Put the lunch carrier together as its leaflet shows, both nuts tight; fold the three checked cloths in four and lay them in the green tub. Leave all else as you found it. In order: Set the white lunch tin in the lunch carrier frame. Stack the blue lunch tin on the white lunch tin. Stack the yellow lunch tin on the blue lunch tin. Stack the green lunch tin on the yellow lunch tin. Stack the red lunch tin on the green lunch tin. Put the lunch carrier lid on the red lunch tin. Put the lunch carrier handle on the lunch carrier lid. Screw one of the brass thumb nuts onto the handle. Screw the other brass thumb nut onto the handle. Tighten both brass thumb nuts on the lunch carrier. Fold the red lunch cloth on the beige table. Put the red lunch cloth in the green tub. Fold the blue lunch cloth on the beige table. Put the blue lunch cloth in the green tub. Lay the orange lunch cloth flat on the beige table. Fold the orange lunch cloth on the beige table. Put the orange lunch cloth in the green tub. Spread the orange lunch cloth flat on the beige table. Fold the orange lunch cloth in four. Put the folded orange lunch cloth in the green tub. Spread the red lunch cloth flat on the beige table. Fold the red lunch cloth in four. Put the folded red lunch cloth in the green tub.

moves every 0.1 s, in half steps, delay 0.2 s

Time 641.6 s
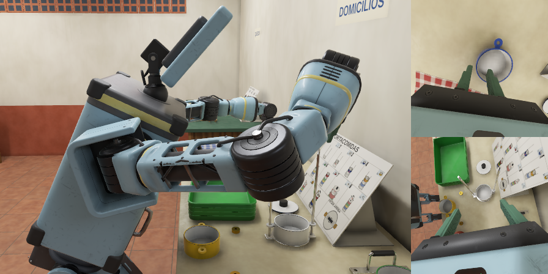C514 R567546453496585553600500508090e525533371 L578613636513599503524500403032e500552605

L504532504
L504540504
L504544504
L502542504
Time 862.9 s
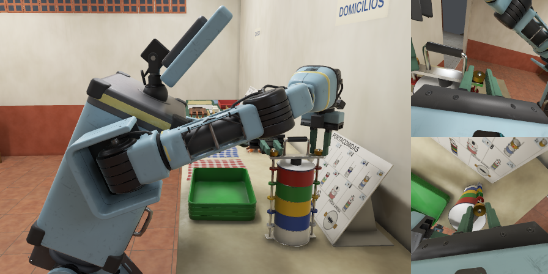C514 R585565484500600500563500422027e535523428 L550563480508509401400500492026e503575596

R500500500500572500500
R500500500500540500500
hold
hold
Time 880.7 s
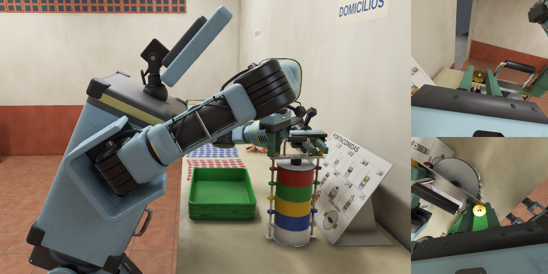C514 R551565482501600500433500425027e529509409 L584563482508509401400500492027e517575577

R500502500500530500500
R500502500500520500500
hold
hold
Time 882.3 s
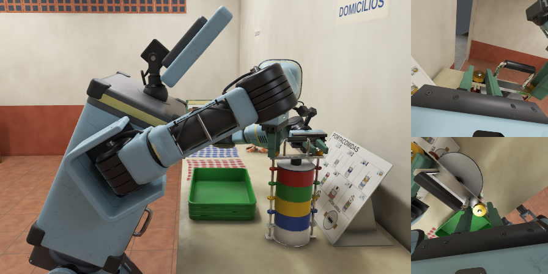C514 R551565482500600500459500409035e530511408 L584563482508509401400500492027e517576577

R500502500500408500500e508518499
R500500500500408500500
R500500500500408500500
R500500500502408500500e508518499
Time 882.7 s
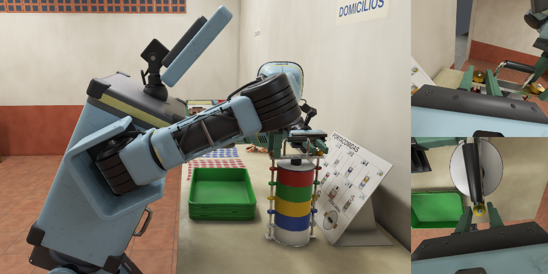C514 R551565482500600500536499407035e533516408 L584563482508509401400500492027e517575577

R500502500500406500500
R500500500500414500500
R500500502500446500500
R500500500500482500500
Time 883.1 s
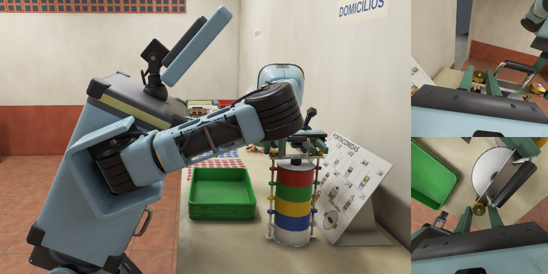C514 R551566482500600500587500450035e534521408 L584563482508509401400500492027e517575577

hold
hold
R500500500500500500481
hold
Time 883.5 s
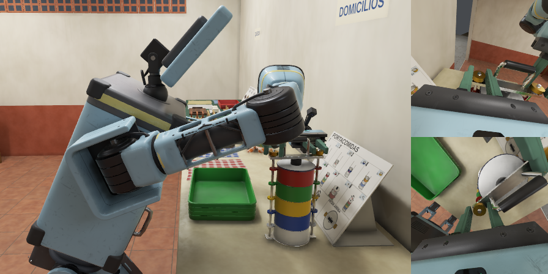C514 R551565482500600500590500457035e535521408 L584563482508509401400500492027e517575577

hold
hold
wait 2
R500500502500506500500
R500500502500538500500e496488502
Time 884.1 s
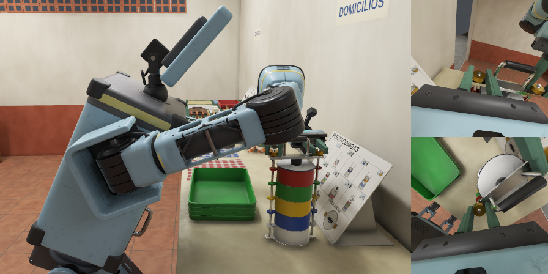C514 R551566482500600500591500458027e535521408 L584563482508509401400500492027e517575577

R500500500500568500500
R500500500500552500500
R500500500500520500500
hold
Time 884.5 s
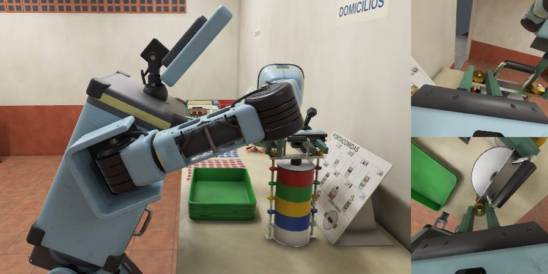C514 R551566482501600500572499431025e534519408 L584563482508509401400500492027e517575577

hold
R500500500500516500500
R500500500500528500500
R500500500500532500500
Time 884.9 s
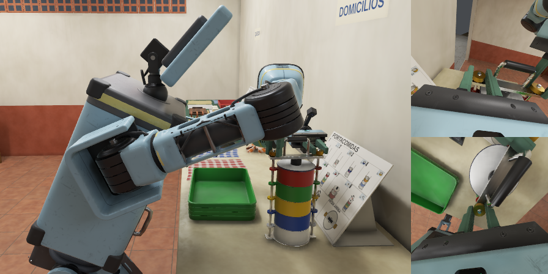C514 R551566482501600500569499427025e534519408 L584563482508509401400500492027e517575577

R500500500500534500500e494488498
R500500500500534500500
R500500500500532500500
R500500500500520502500
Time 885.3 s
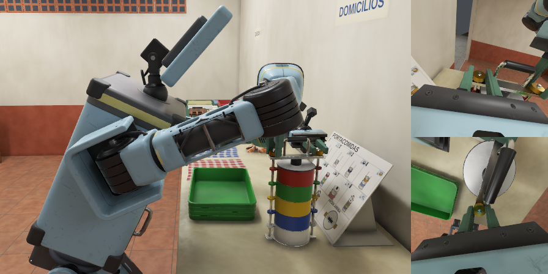C514 R551565482501600500550500413025e533517408 L584563482508509401400500492027e517575577

hold
R500500500500504500500
hold
R500500500500506500500
R500500500500516500500
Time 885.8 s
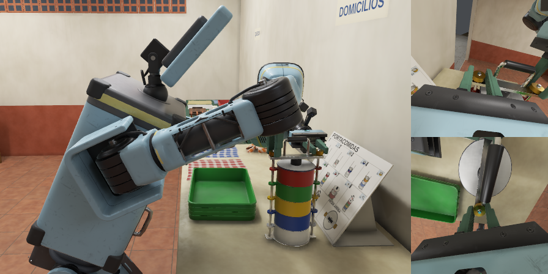C514 R551566482500600500543500410025e533517408 L584563482508509401400500492027e517575577

R500500500500528500500
R500500500500534500500
R500500500500534500500
R500500500500534500500e494488500
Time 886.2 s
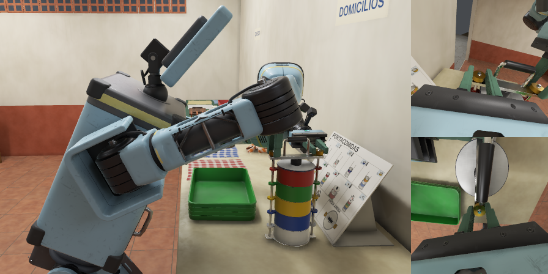C514 R551566482500600500529500404025e533516408 L584563482508509401400500492027e517575577

R500500500500532500500
R500500500500520500500
R500500500500510500500
hold
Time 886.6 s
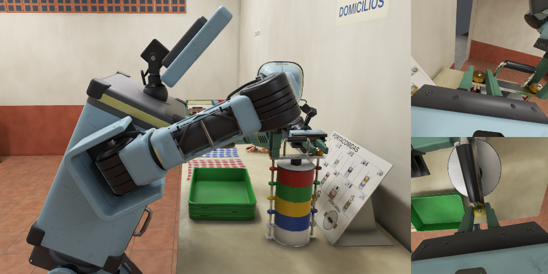C514 R551565482500600500511500401025e532515408 L584563482508509401400500492027e517575577

hold
R500500500500516500500
R500500500500528500500
R500500500500534500500
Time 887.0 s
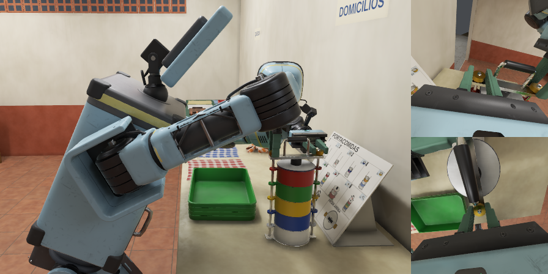C514 R551565482500600500506500400025e532515408 L584563482508509401400500492027e517575577

R500500500500534500500
R500500500498536500500
R500500498498534500500e494486504
R500500498500522500500
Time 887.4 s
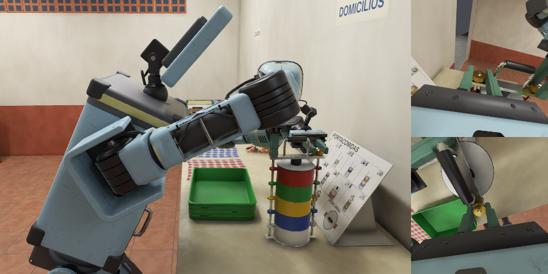C514 R551565482500600500483500401027e531514408 L584563482508509401400500492027e517575577

hold
hold
R502500498500516500500
R502500498500528500500
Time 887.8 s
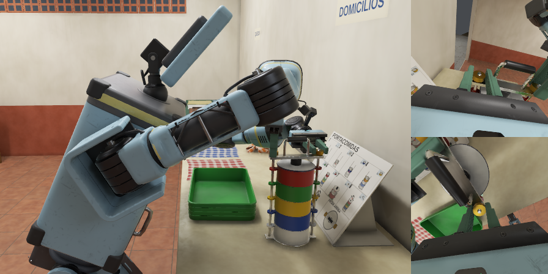C514 R551565482500600500475500403027e531512408 L584563482508509401400500492027e517575577

R502500498498534500500
R500500498498534500500
R500500498500532500500
R500500498500530500500
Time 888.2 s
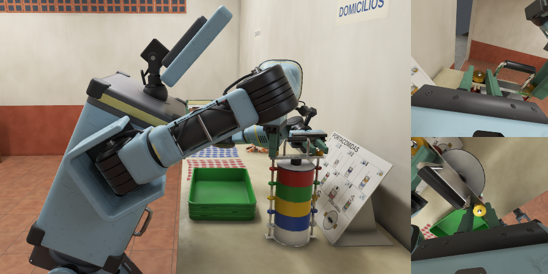C514 R551565482500600500454500411027e530511408 L584563482508509401400500492027e517575577

hold
R498500500500506500500
hold
hold
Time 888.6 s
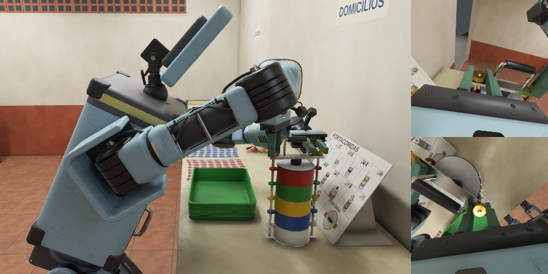C514 R551565482501600500442500418026e530510408 L584563482508509401400500492027e517575577

R500500500500506502500e496492504
R500500500500514502500
R500502500498518500500
R500502500498520500500
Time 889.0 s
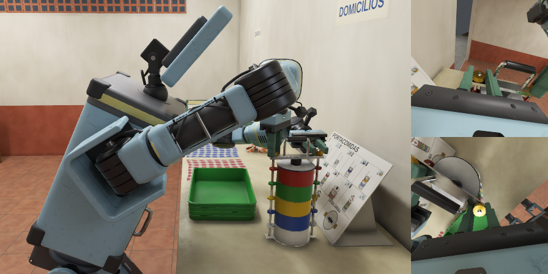C514 R551565482500600500439500421026e529510409 L584563482508509401400500492027e517575577

R500500500500520500500
R500502500500520500500
R500502500500522500500
R500502498500524500500
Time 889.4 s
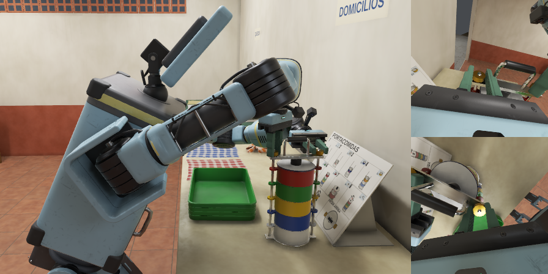C514 R551565482500600500429500429025e529509409 L584563482508509401400500492027e517575577

R500500498500524500500
R500500498498524500500
hold
hold
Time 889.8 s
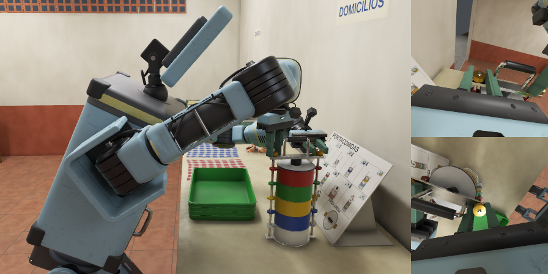C514 R551565482501600500419500442026e528508409 L584563482508509401400500492027e517575577

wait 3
R500498500
hold
hold
R500498500500502502500
R500500498500498502510 L500500500500500500510
L500500500500500500507
hold
hold
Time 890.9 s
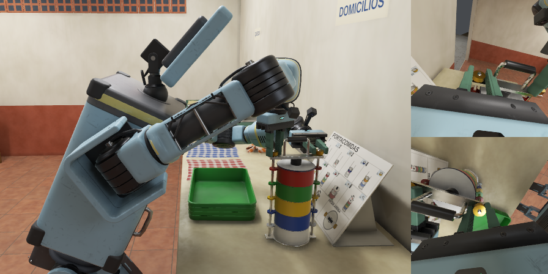C514 R551565482500600500419500442026e528508409 L584563482508509401400500492036e517575577

hold
R500500500
R500500502500500500500 L500500500
R498496502 L500500504
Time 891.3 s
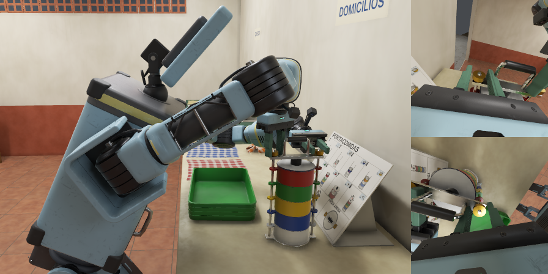C514 R551565482500600500418500442036e528508409 L584563482508509401400500492034e517575577

R498490500 L499500510
R498482500 L498500520
R498474498500500500514 L498500530
R494470494500496500500 L495500538502498500500e486494529
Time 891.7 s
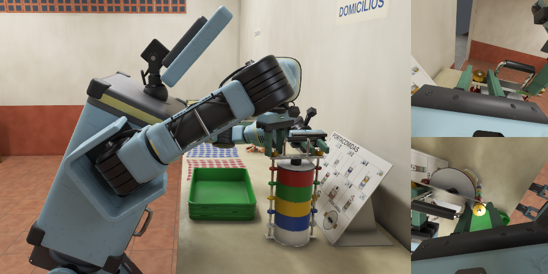C514 R551564482500600500418500442036e528507409 L584563484508509401400500492034e516576578

R491470485500490500500 L493502544504498500516e483490535
R484476473500482500500 L488502547508496503500
R479484460500476500500e489492459 L482504549516492503500
R478492452500470500500e488496449 L476504554524488504500
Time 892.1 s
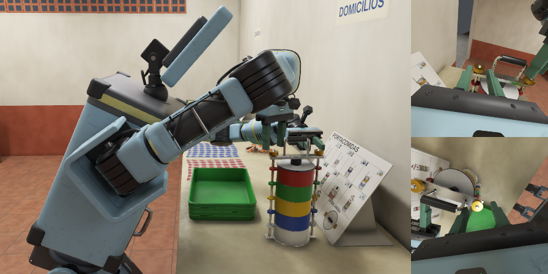C514 R550558480500600500421500439050e526505407 L583563491509510401400500491036e514575583

R474496448500466500500e488502445 L469506558528486504500
R474498444500466500500 L467510560530484506500
R475500442500466500500 L465508559529484508500
R475508438498466500500 L462510555527484510500
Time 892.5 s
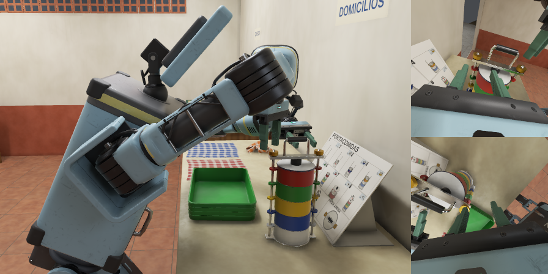C514 R544556469501600500438501421050e523505393 L577565504518529406402499481050e504565599

R473516432498466500500 L458514551525482514500
R474528424500464500500 L452516548523478516500
R475536416500464498500e471534415 L450516546521476518500e447460540
R475536414498466496500e462534417 L448516544519478520500e449464534
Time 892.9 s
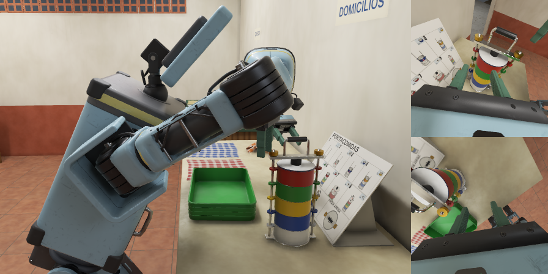C514 R538559455502600500461501408050e520511378 L568567516527549417406495467050e493557609

R475536416498466496500e458540418 L448516546519478520500
R474538418498466498500e454546420 L448518548519476520500
R474538418500466498500 L448516546521476520500
R475540416500466498500 L446516546520478522500
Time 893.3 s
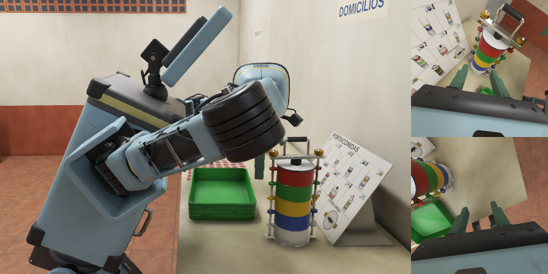C514 R533567436504600501487501401050e511520360 L557571526533564430415489449050e481550616

R477538416498466496500 L446516546518478522500
R477538416498466496500 L446518548519476520500
R474538418498466498500 L446516548519476520500
R476534426498468498500 L446516546519478520500
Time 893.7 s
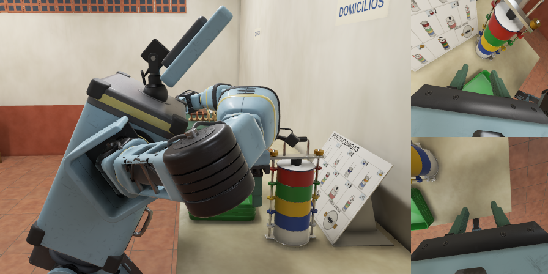C514 R527576418507600502513501401050e496533343 L545575537533578447427485433050e472547620

R481526438498474498500 L446516546521478520500
R487518457498482498500 L444516548521476520500
R494512475500490498500 L444514550518476522500
R497506490500496500500 L444514548518476522500
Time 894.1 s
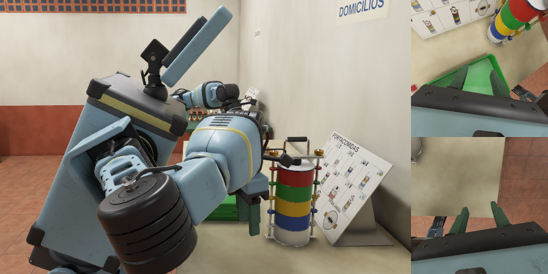C514 R522583403508600503534500406050e480543335 L533578547530589465443487419050e465546622

L444514546519478520500
L444514548519478520500
L444514548519476520500
L449512540517478517500
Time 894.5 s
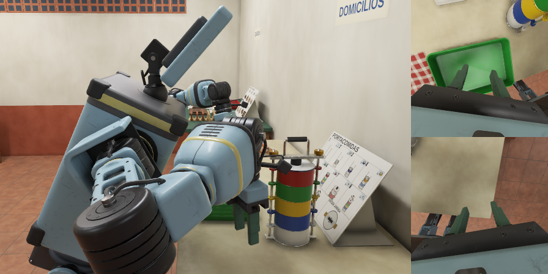C514 R522584400508600503537500407050e478544335 L521581557521596482460491409050e458546623

L457510533515484515500
L470506524511488511500
L483504515506492506500
L491502507504496504500
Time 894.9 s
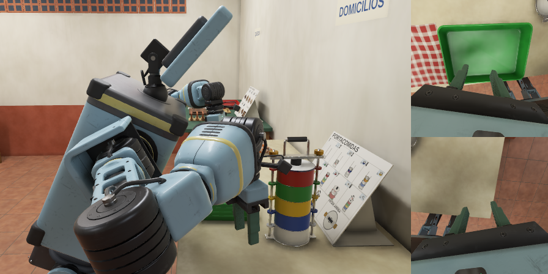C514 R522584400508600503537500407050e478544335 L511583565512599495473498404050e455547624

hold
L500500500
hold
hold
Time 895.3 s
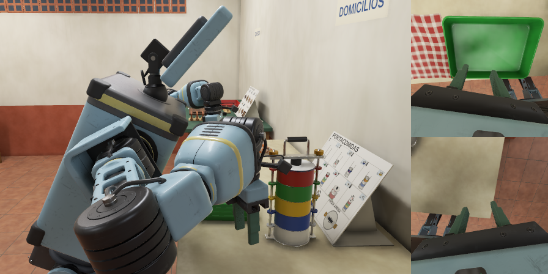C514 R522584401508600503537500407050e478544335 L508584567509600498477500403050e454547624

B500501500
B499503500
R500500500 B499504500
B499506500
B499508500
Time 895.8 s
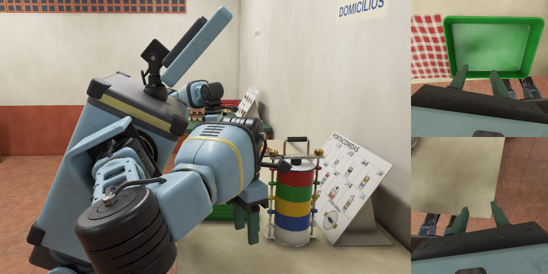C514 R522584401508600503537500407050e478544335 L508584568508600498477500403050e454547624

B499510500
B499512500
B498513500
B498515501
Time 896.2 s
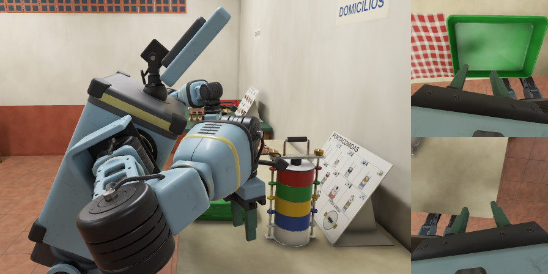C514 R521584405508600503537500407050e477544340 L507584572508600498477500403050e453547629

B498517501
B497519500
B497520500
B497521500
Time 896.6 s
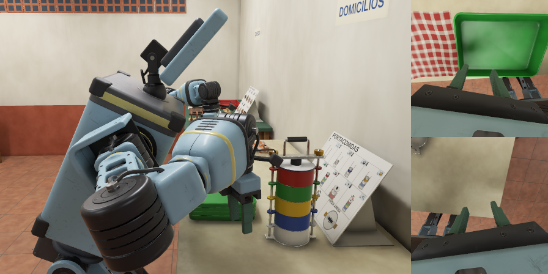C514 R520584412508600503537500407050e476544345 L506584578508600498477500403050e451547634

B497523501
B497525501
B497526500
B496527500
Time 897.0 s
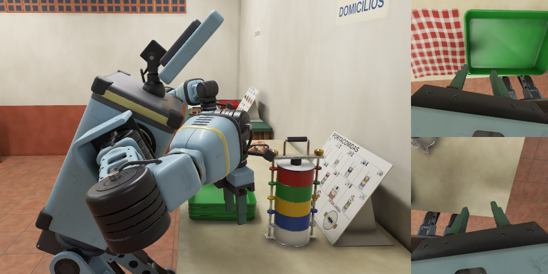C514 R517584423508600503537500407050e474544357 L503584589508600498478500403050e448547646

B496529501
B496530501
B496531500
B496532500
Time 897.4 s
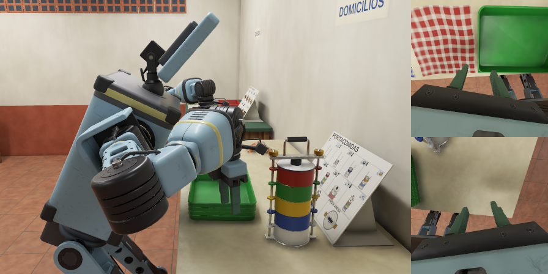C514 R514584435508600503537500407050e471544369 L500584602508600498478500403050e445547658

B495534501
B495535501
B495535501
B495536500
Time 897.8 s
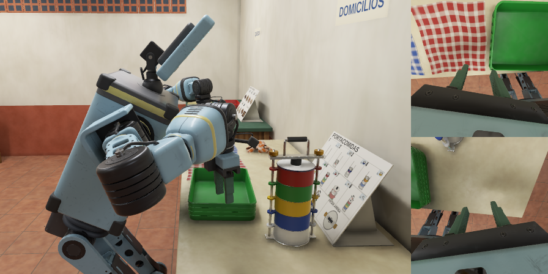C514 R511584450508600503537500407050e468544384 L497584616508600498478500402050e442547673

B495537500
B495538501
B495538501
B495539501
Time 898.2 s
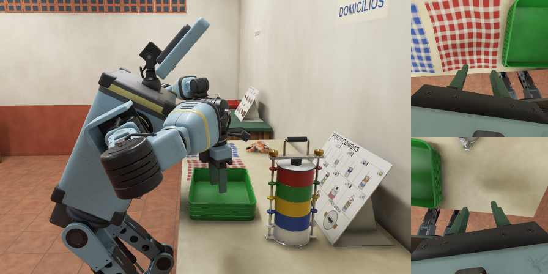C514 R508584466508600503538500407050e465544400 L493584632508600498478500402050e438547689

B495539500
B495540501
B495540501
B494541501
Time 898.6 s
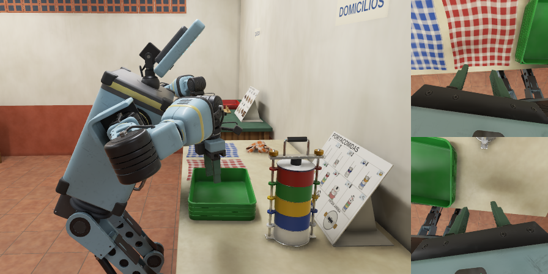C514 R504584481508600503538500407050e462544412 L490584647508600498478500402050e435547701

B494541500
B495540500
B495540501
B495541501
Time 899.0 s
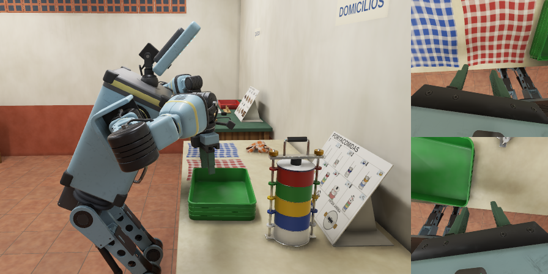C514 R500584501508600503538500407050e457544434 L485584667509600498478500402050e429547723

B494541501
B494540501
B495540501
B495539500
